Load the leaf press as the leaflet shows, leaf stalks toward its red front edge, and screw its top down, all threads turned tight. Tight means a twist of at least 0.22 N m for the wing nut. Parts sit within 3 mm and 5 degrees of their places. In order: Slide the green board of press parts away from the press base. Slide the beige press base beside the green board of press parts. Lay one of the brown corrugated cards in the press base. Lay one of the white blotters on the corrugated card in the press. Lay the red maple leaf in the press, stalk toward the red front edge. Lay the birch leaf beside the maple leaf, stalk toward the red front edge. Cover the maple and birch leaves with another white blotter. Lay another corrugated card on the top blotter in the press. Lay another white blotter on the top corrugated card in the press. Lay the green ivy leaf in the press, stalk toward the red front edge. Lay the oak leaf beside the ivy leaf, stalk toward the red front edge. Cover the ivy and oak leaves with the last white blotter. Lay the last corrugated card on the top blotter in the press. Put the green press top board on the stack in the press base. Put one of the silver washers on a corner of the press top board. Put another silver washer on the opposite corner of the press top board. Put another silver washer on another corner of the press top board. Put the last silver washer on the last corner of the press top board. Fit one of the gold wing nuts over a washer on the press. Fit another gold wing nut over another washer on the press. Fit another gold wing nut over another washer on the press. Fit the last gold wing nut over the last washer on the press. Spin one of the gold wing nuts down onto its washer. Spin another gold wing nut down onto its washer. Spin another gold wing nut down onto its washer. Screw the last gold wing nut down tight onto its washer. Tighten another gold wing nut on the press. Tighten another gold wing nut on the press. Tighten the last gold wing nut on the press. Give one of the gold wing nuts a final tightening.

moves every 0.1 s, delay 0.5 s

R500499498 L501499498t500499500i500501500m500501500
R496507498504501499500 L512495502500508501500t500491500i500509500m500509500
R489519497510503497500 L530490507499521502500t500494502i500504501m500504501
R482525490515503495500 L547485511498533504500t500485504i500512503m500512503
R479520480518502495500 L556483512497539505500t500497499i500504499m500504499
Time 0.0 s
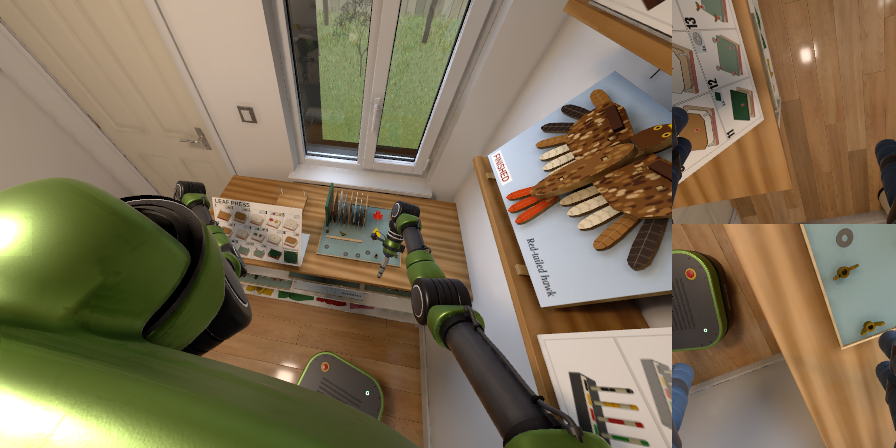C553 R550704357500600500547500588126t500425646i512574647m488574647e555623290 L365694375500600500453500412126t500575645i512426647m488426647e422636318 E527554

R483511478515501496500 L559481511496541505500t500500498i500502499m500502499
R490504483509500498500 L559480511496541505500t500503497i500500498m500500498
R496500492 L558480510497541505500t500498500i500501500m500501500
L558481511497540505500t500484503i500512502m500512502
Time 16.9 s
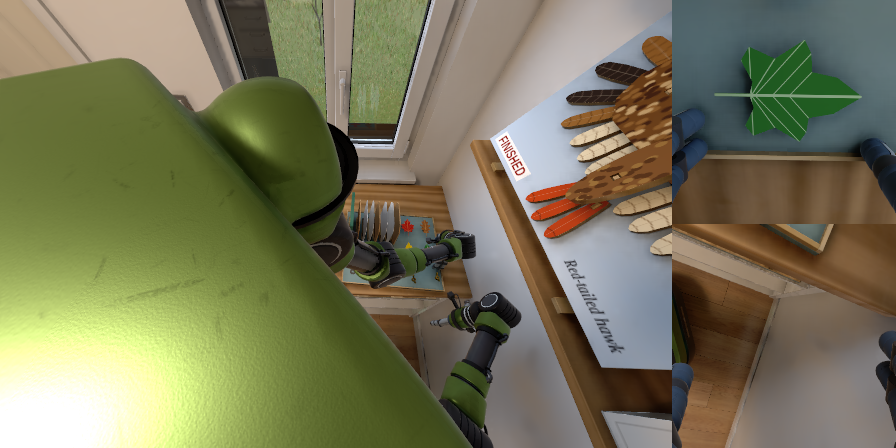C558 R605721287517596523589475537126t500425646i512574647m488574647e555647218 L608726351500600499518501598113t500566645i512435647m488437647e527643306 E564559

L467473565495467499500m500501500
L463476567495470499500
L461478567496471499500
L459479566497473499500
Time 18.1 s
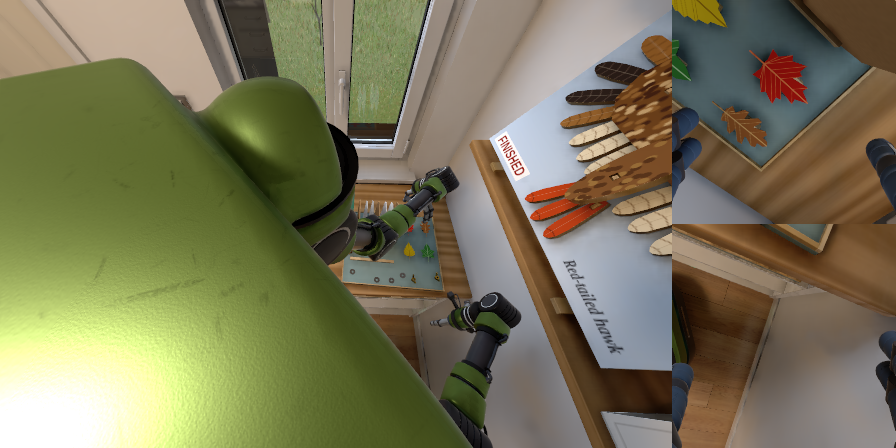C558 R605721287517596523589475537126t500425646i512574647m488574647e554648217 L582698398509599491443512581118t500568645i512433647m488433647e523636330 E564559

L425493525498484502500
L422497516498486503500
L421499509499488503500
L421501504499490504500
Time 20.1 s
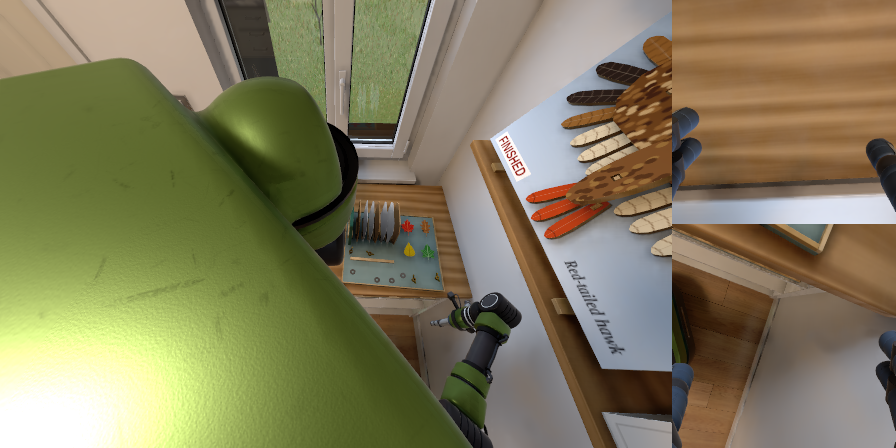C558 R605721287517596523589475537126t500425646i512574647m488574647e555647217 L456696423503600492402505519118t500568645i512433647m488433647e480642337 E564559

L424521484503494502500
L427527483504495501500
L433529483505496500500
L453522487504497500500
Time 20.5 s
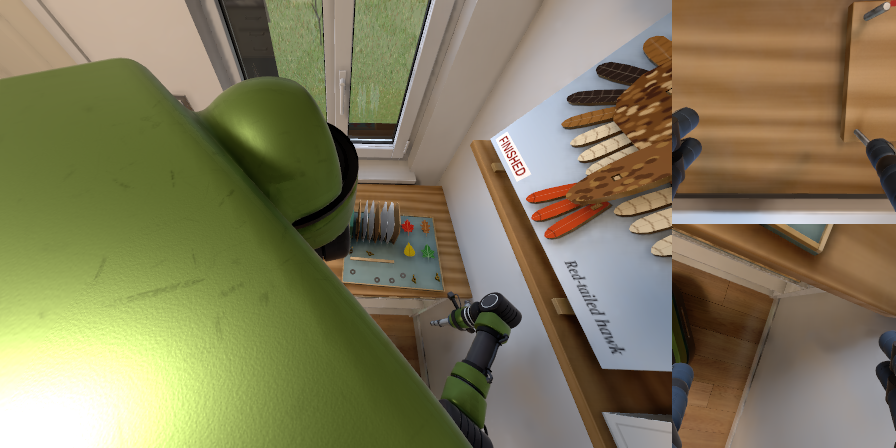C558 R605721287517596523589475537126t500425646i512574647m488574647e555647217 L433699419501600494401502512118t500568645i512433647m488433647e471641337 E564559

L475512493
hold
hold
hold
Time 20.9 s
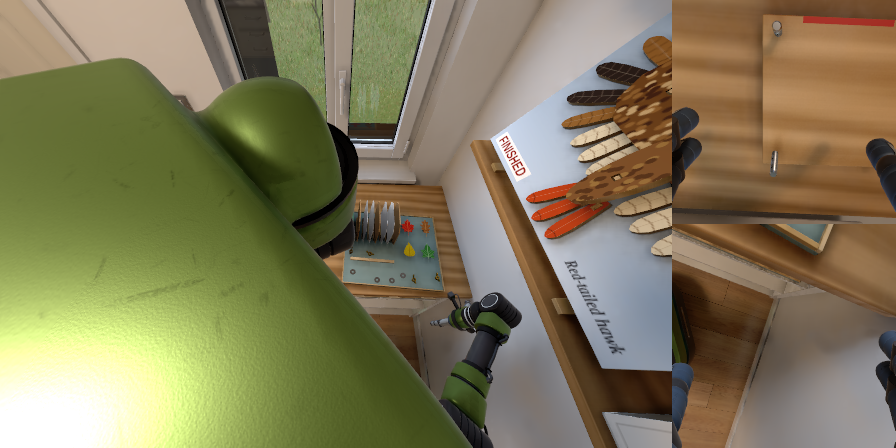C558 R605721287517596523589475537126t500425646i512574647m488574647e555647217 L408707415500600497400500506118t500568645i512433647m488433647e461638338 E564559

hold
Lt500502499i500498499m500498499
Lt500511496i500489496m500488496
Lt500523490i500476490m500476490
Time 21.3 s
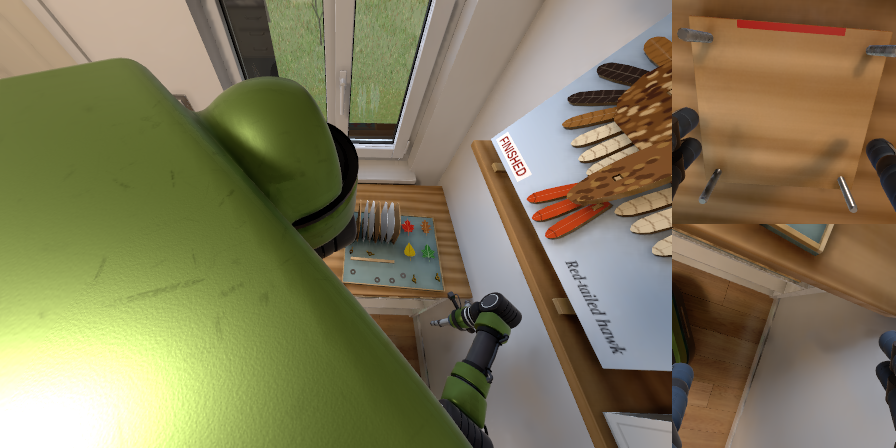C558 R606721287517596523589475537126t500425646i512574647m488574647e555647217 L399712413500600500400500504118t500568645i512433647m488433647e458637339 E564559

Lt500530484i500470485m500470485
Lt500525485i500474485m500474485
hold
hold
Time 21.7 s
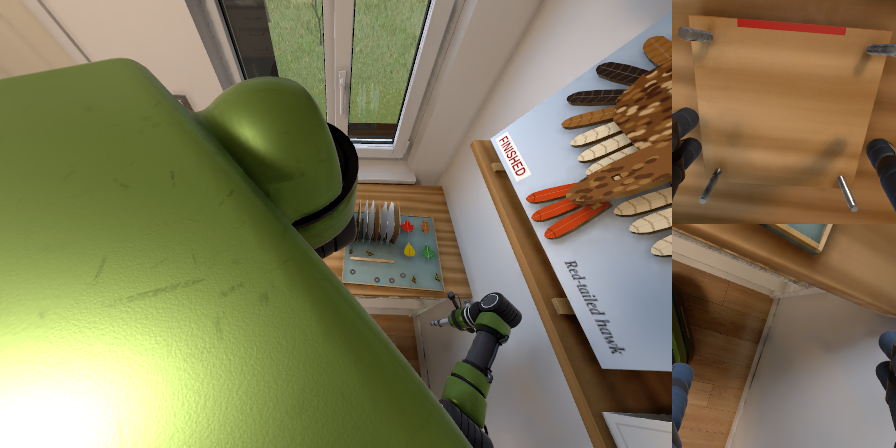C558 R605721287517596523589475537126t500425646i512574647m488574647e555647217 L399712413500600500400500504120t500569645i512432646m488432646e458637338 E564559

Lt500502498m500498498
hold
R500501499 L499500498
R500506499e500506500 L500505498e500505501
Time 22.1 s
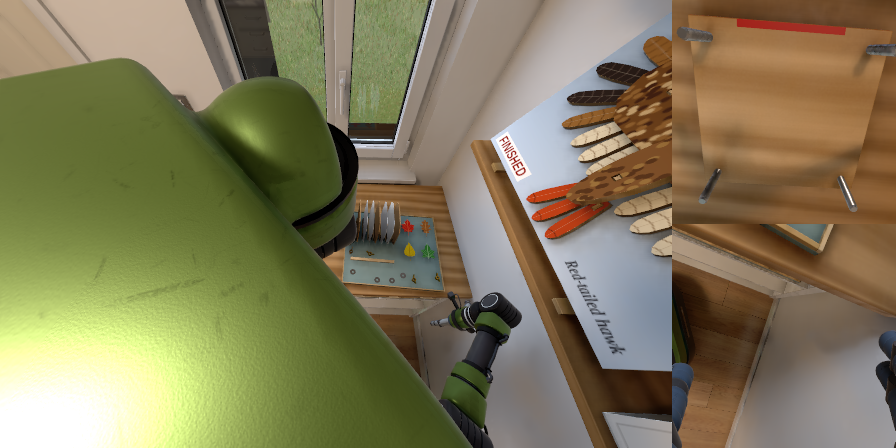C558 R605721287517596523589475537126t500425646i512574647m488574647e555647217 L399712413500600500400500504126t500599630i512402632m488402632e458637338 E564559

R500510499e500510500 L500509498e500510501
R499509499e499512500 L500509499e500511501
hold
R499501499
hold
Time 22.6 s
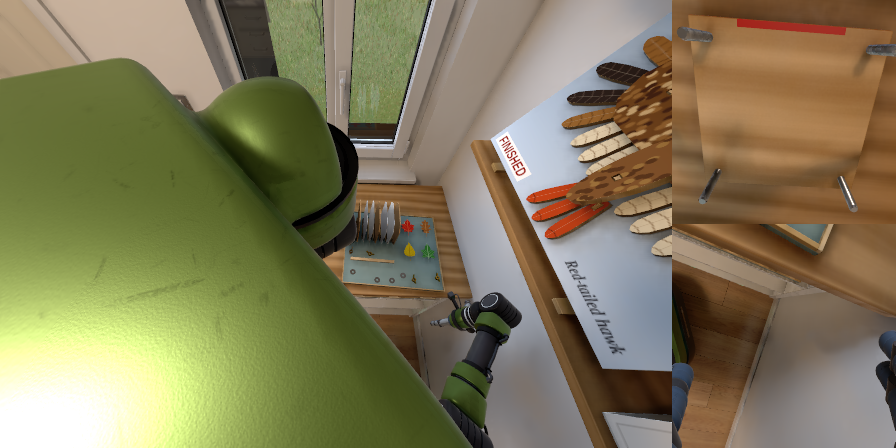C558 R605722287517596523589475537126t500425646i512574647m488574647e555648217 L399712413500600500400500504126t500603627i512398629m488398629e458637338 E564559

hold
L499508499500499500500
L498516500500498500500
L498526500
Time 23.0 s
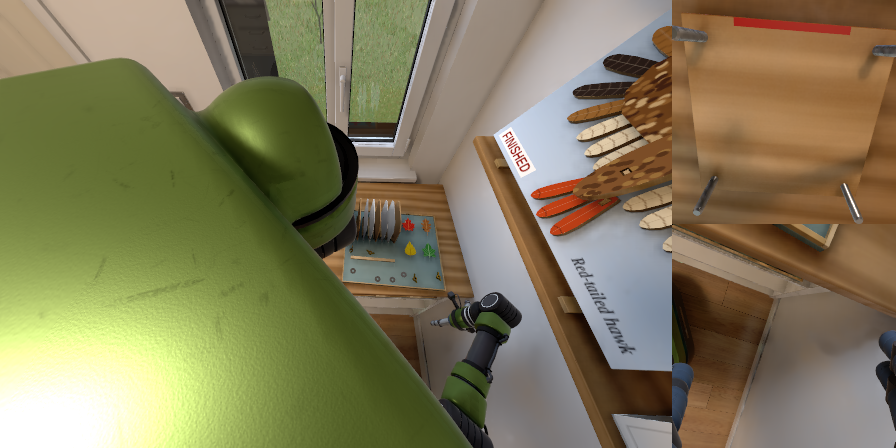C558 R605721287517596523589475537126t500425646i512574647m488574647e555647217 L399712413500600500400500504126t500603627i512398629m488398629e458637338 E564559

L498531500
L499532499
L499527499
L500517499
hold
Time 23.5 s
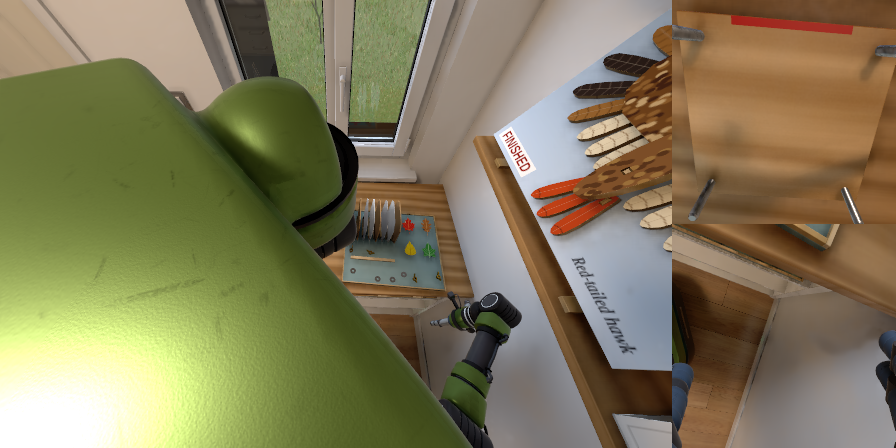C558 R605721287517596523589475537126t500425646i512574647m488574647e555647217 L399716413500600500400500502126t500603627i512398629m488398628e457635341 E564559

hold
hold
hold
hold
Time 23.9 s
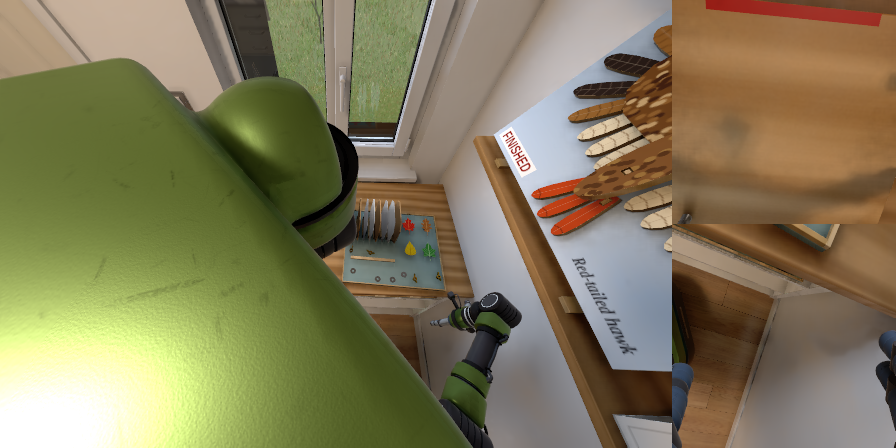C558 R605721287517596523589475537126t500425646i512574647m488574647e555647217 L399725413500600500400500502126t500603627i512398629m488398628e454630346 E564559

hold
L500498498
L500498497
hold
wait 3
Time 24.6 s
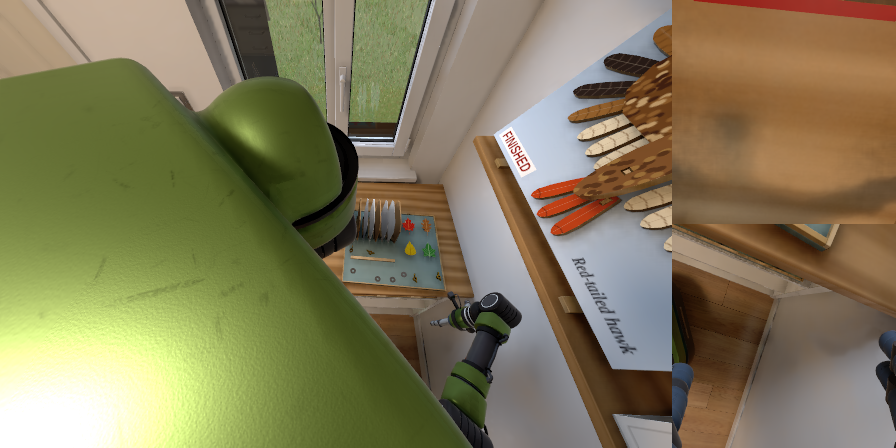C558 R605721287517596523589475537126t500425646i512574647m488574647e555647217 L399727413500600500400500502126t500603627i512398629m488398628e454630347 E564559

L500499500t500494504i500506504m500506504
hold
Lt500494504i500505503
L500498499500499500500t500495504i500505503m500505503
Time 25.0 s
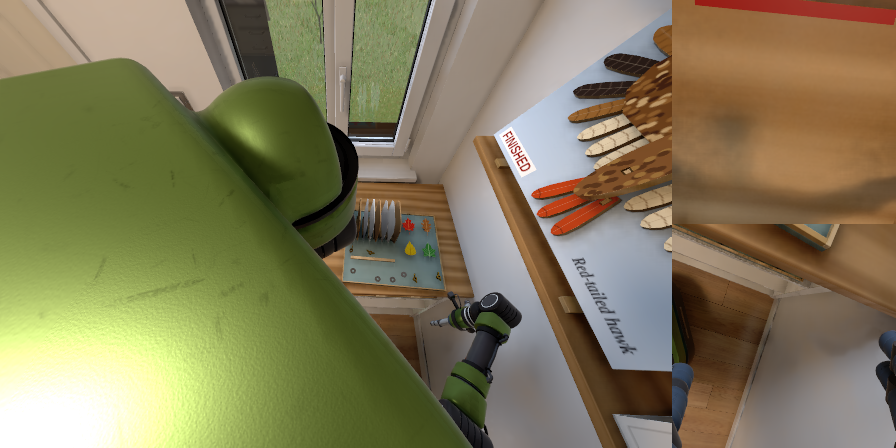C558 R605721287517596523589475537126t500425646i512574647m488574647e555647217 L399726413500600500400500502126t500603627i512398629m488398628e454630346 E564559

Lt500495504i500505503m500505503
Lt500500499i500499500m500505503
Lt500492505i500506504m500506504
Lt500481510i500514508m500513508
Lt500470513i500522511m500521511
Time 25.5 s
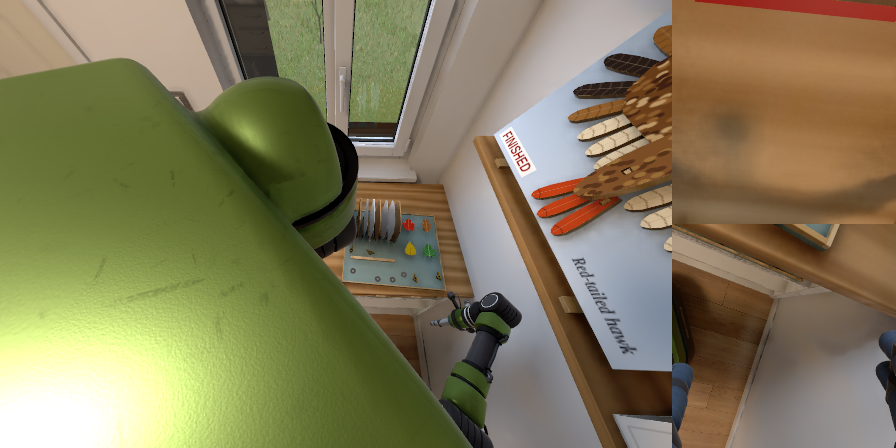C558 R605721287517596523589475537126t500425646i512574647m488574647e555647217 L399726413500600500400500502126t500596632i512404632m488403632e454630346 E564559

hold
Lt500470512i500523511m500524511
hold
L503500498t500472512i500524511
L507501497500500499500
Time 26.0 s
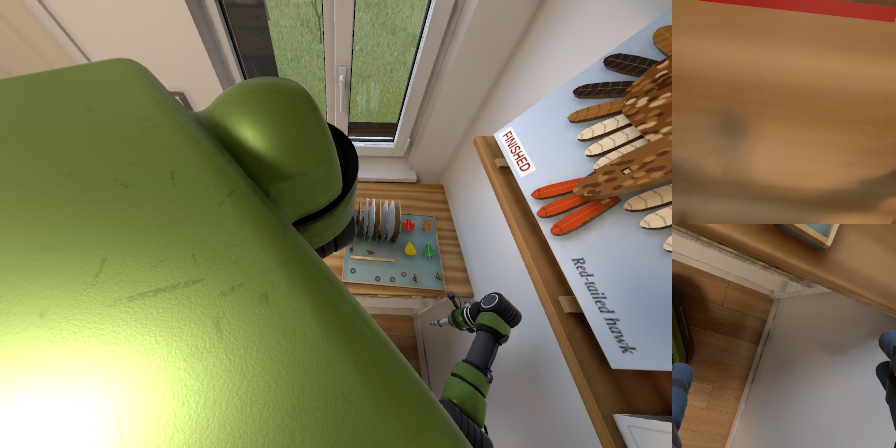C558 R605721287517596523589475537126t500425646i512574647m488574647e555647217 L399726414500600500400500501126t500592634i512406634m488406634e454630347 E564559

L514501495
L522501493500500498500
L531502491i500520510m500520510
L538502489500499498500
L543503487i500517508m500517508
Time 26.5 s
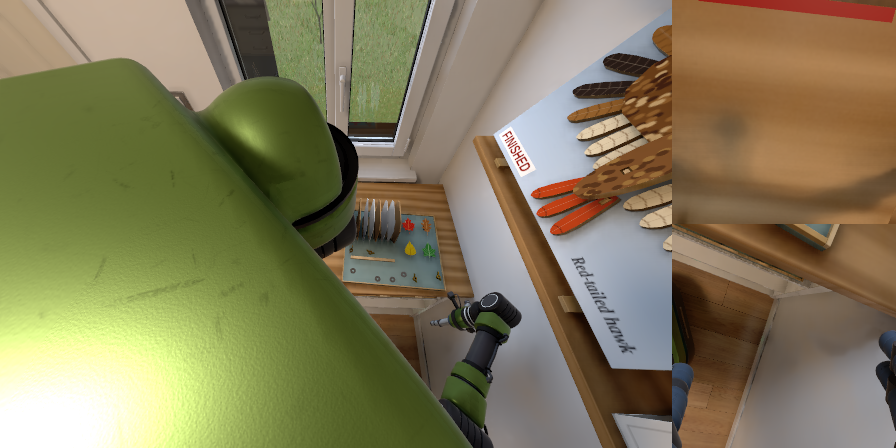C558 R605721287517596523589475537126t500425646i512574647m488574647e555647217 L399725414499600500400499501126t500592634i512408635m488408635e454630346 E564559

L546504486
L547505486499499497500t500468514i500515507m500515507
L547508485499498496500t500469513i500517507m500517507
L546511485t500461513i500523508m500523508
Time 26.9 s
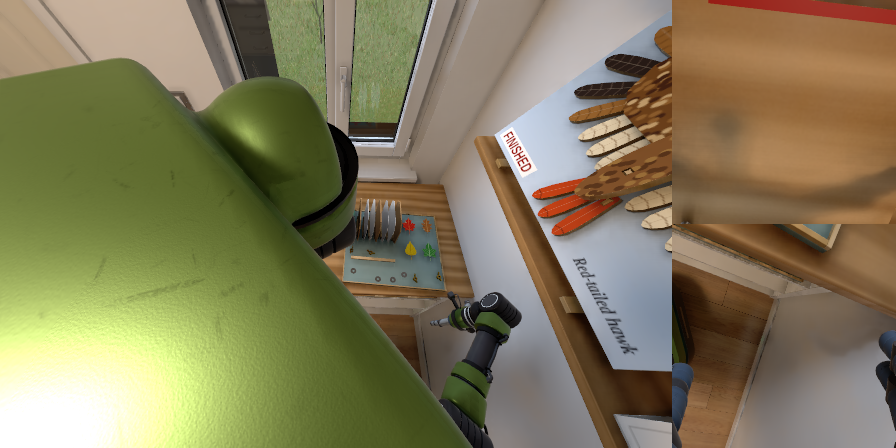C558 R606721287517596523589475537126t500425646i512574647m488574647e555647217 L408725412498600501400498501126t500593633i512412637m488411637e461637340 E564559

L545512484t500461512i500522507m500522507
R499499500 L539512485t500451507i500529504m500530504
L491502502500500499500t500455505i500522501
Lt500457503m500515500
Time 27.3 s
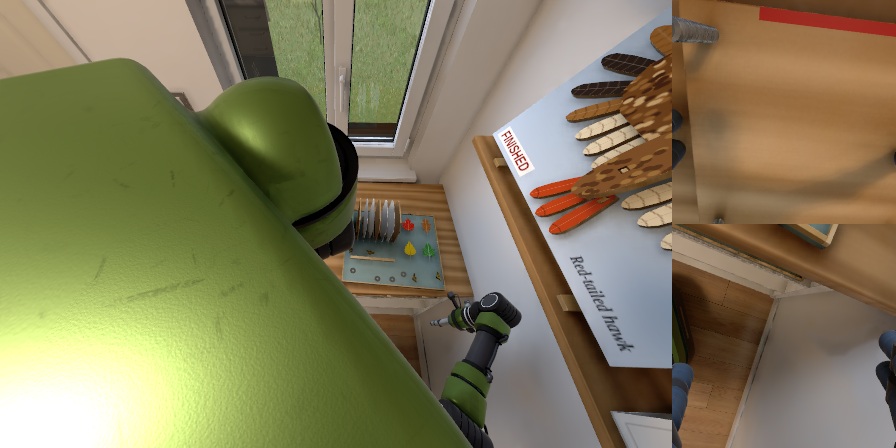C558 R605722288517596523589475537126t500425646i512574647m488574647e554647219 L420723410495600501400495500126t500582639i512427644m488426644e469644332 E564559

Lt500460499i500512498m500511498
R498499502 Lt500468493i500515495m500515495
Lt500461487i500527490m500528490
L501508499t500467490i500523494m500523494
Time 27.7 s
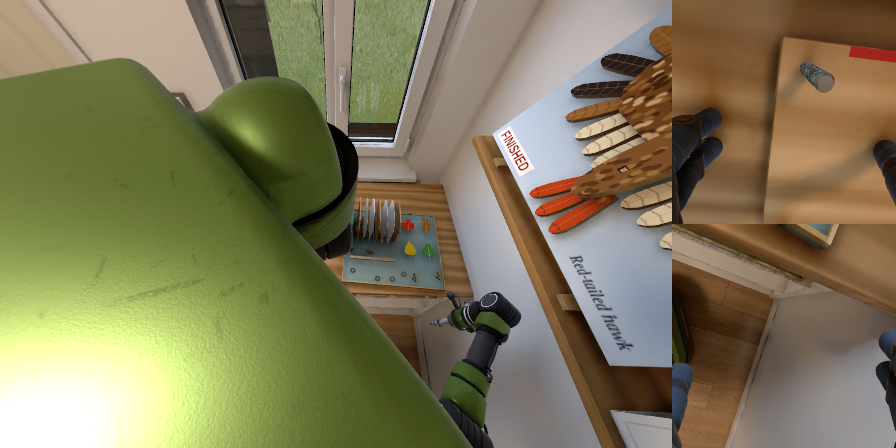C558 R605722288517596523589475537126t500425646i512574647m488574647e555647219 L430722408492600502400492500091t500564646i512456650m488456650e475647327 E564559

L500501497t500504503i500496501m500497501
L496491497t500564504i500449496m500449496
L493486497t500592490i500432487m500433488
L492489497500500497500t500582477i500443484m500438480
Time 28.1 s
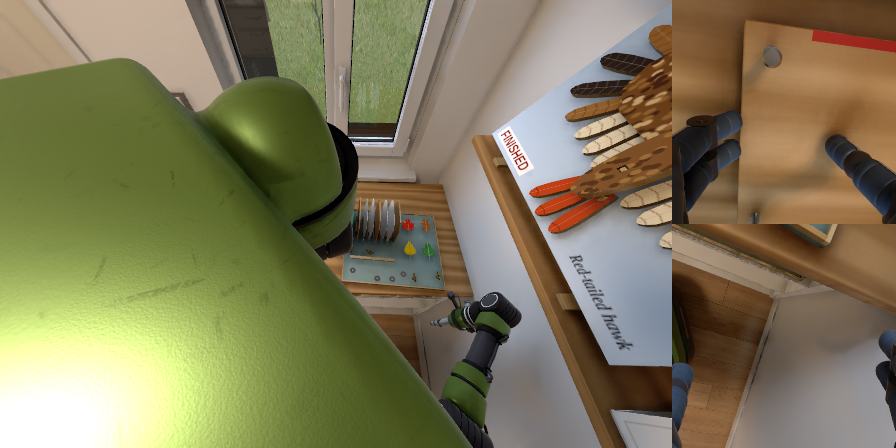C558 R605722288517596523589475537126t500425646i512574647m488574647e555647218 L425721409491600502400491499037t500521641i512467647m488467647e472646329 E564559

L489491499500501497500t500541479i500465481m500465481
L487494500499501497500
L485497502499501497500t500504497
L484498503499501497500
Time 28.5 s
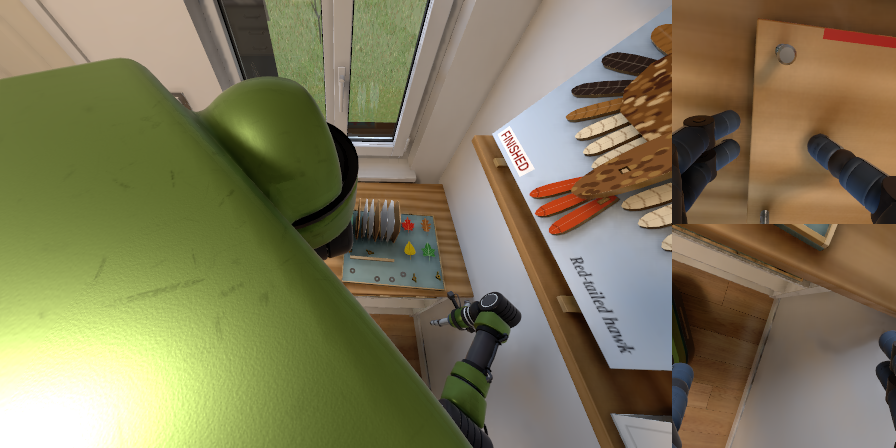C558 R605721287517596523589475537126t500425646i512574647m488574647e555647217 L424719408494600501400494499126t500579642i512422643m488422644e472646327 E564559

L483499503500501497500
L483499502500501497500
L484499502500501497500
L484498502500501497500
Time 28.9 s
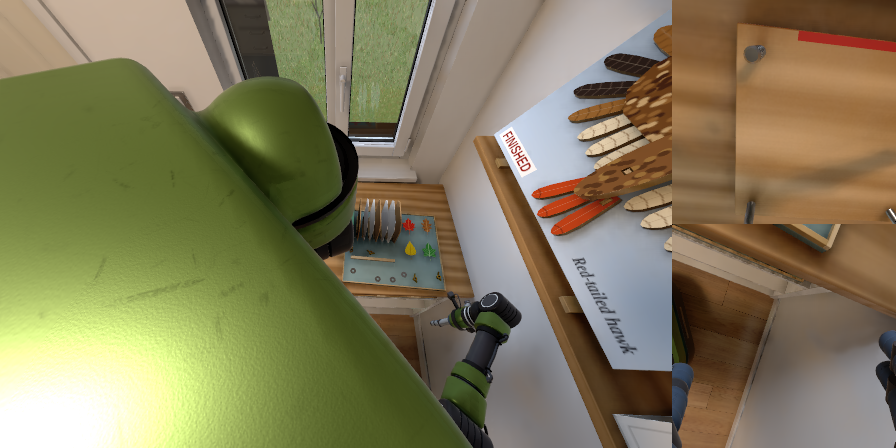C558 R605721287517596523589475537126t500425646i512574647m488574647e555647218 L420717409498600500400498500126t500602628i512402631m488400630e470645329 E564559

L484498502500501497500
L485498502500501497500
hold
L495499500
